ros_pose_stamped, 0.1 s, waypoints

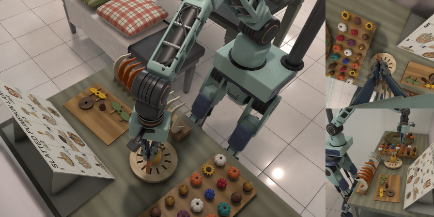R 608 73 197, 1 1 -100, 58 -82 0, 4. Base. Camera 888 368 939, -45 -42 -79, -73 68 6
pose: {position: {x: 0.6083, y: 0.0726, z: 0.1974}, orientation: {x: -0.953, y: -0.303, z: -0.004, w: 0.004}}
gripper: {position: 0.0040}
base: {forward: 0.0000, left: 0.0000, turn_left: 0.000}

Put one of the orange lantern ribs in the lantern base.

pose: {position: {x: 0.6073, y: 0.0715, z: 0.1598}, orientation: {x: -0.953, y: -0.303, z: -0.006, w: 0.003}}
gripper: {position: 0.0003}
base: {forward: 0.0003, left: 0.0000, turn_left: 0.001}
